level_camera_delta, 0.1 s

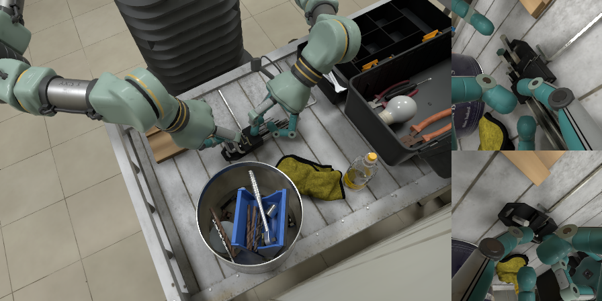R -82 579 309, 37 91 19, 69 -41 60, 10, tips 0 0 147, 17 10 108, -17 9 108. L -5 609 339, -65 65 -39, -26 29 92, 12, tips 0 -4 144, 16 -10 108, -16 -10 109. Base. Camera 643, -11 90 43, 99 12 0

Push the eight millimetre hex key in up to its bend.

R506500503502522505501i500500500m500500500 L502509500501499499498t500505503i500499500m500500500 B500500500
